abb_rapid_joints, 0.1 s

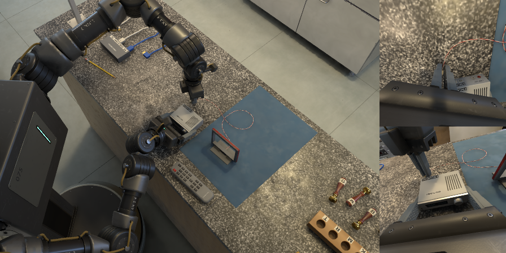R joints 46 -10 -73 90 -10 -58 -128, 499 272 879, 58 67 -47, 76 -65 0, 100. L joints 111 44 -124 97 -69 12 -18, 533 380 880, 0 0 -100, 37 -93 0, 7. Torso joints 670. Camera 597 -343 1957, -6 49 -87, 100 7 -3
T_ROB_R: MoveAbsJ [46.0,-9.8,-73.0,90.3,-10.2,-58.0,-127.6], vmax, fine, tool0;
T_ROB_R: g_MoveTo 99.8;
T_ROB_L: MoveAbsJ [110.5,44.2,-124.3,97.0,-68.9,12.2,-17.9], vmax, fine, tool0;
T_ROB_L: g_MoveTo 6.9;
Set_torso [669.9];

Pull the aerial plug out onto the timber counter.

T_ROB_R: MoveAbsJ [45.9,-9.8,-73.0,90.4,-10.2,-58.1,-127.5], vmax, fine, tool0;
T_ROB_R: g_MoveTo 89.7;
T_ROB_L: MoveAbsJ [111.0,44.4,-125.2,97.1,-68.4,12.3,-27.3], vmax, fine, tool0;
T_ROB_L: g_MoveTo 0.0;
